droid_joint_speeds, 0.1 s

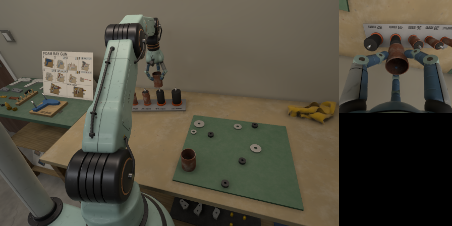R joints -11 48 50 -1 76 -61, 641 125 190, 0 0 -100, 30 95 0, 41, tips 0 -26 146, 27 15 146, -25 16 146. Torso joints 300. Base. Camera -204 -253 664, 73 29 -62, 30 -95 -9

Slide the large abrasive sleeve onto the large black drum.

[0.01, 0.05, 0.16, 0.00, -0.21, 0.00, 0.81, 0.000, 0.000, 0.000, 0.000, 0.000, 0.000, 0.000, 0.000, 0.000, 0.000, 0.000, 0.000, 0.00]
